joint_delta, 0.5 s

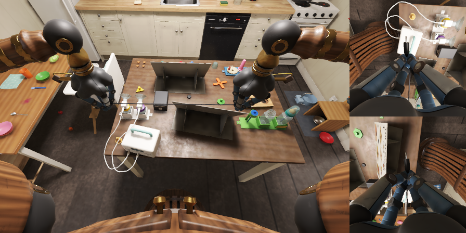R joints 68 97 -87 136 96 -87 -67, 481 -267 437, 0 0 -100, -71 71 0, 0, tips 0 -7 180, 8 0 183, -1 10 184, -10 0 184. L joints 69 89 -83 136 -86 95 112, 481 283 438, 0 0 -100, 70 71 0, 0, tips 0 8 183, 10 -4 184, -3 -6 182, -13 3 182. Torso joints 586. Base. Head 0 57. Camera 107 2 937, 54 0 -84, 0 -100 0

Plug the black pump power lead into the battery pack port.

R503500500500500499498500t500529480i454499467m501452467r546500466 L500500500500500501500500t500465478i453504467m503544469r543497467 B515572485 E499500
